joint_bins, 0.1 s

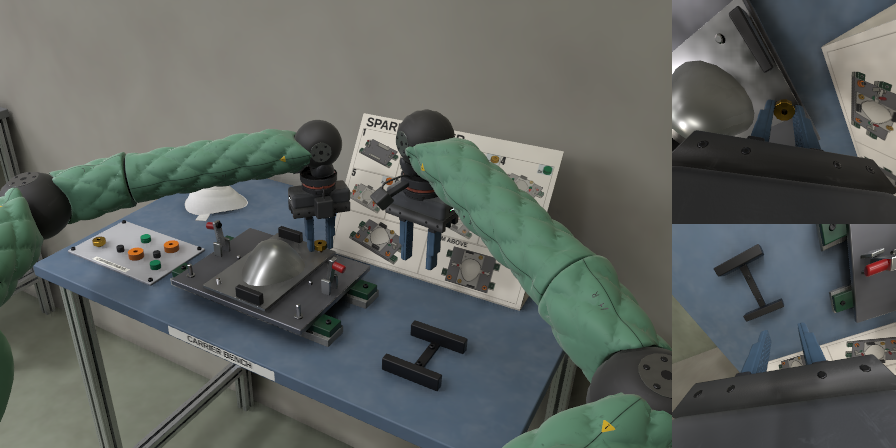R joints 100 25 -83 84 -83 102 -114, 856 -38 154, 0 -1 -100, 10 99 -1, 39. L joints 97 36 -87 82 -86 97 97, 909 208 74, 0 0 -100, 78 -63 0, 27. Torso joints 473. Base. Camera 12 -466 726, 72 51 -48, 57 -82 -1

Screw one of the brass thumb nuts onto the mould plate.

128 128 128 128 128 128 128 90 128 128 128 128 128 128 128 90 128 128 128 128
